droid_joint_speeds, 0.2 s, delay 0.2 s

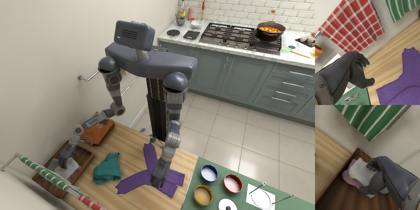R joints 37 11 -10 76 41 -38 -48, 558 -357 854, 36 0 -93, 93 0 36, 67, tips 15 6 124, 21 88 125, 4 88 125, -13 88 122, -27 90 109. L joints 19 -1 1 125 18 -79 -20, 429 252 1003, 18 -2 -98, -98 8 -18, 47, tips 15 -16 125, 21 -78 125, 4 -78 125, -13 -78 122, -28 -80 109. Torso joints 682. Base. Camera 650 420 1899, -58 -33 -75, -44 90 -6

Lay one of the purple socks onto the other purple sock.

[-0.04, 0.04, 0.00, 0.12, -0.32, -0.21, 0.32, 0.30, 0.000, 0.000, 0.000, 0.000, 0.000, 0.000, 0.000, 0.000, 0.000, 0.000, 0.000, 0.000, 0.000, 0.000, 0.000, 0.00, 0.00, 0.00, 0.00, 0.00, 0.00, 0.00, 0.51, 0.000, 0.000, 0.000, 0.000, 0.000, 0.000, 0.000, 0.000, 0.000, 0.000, 0.000, 0.000, 0.000, 0.000, 0.000, 0.000, 0.000, 0.000, 0.00]
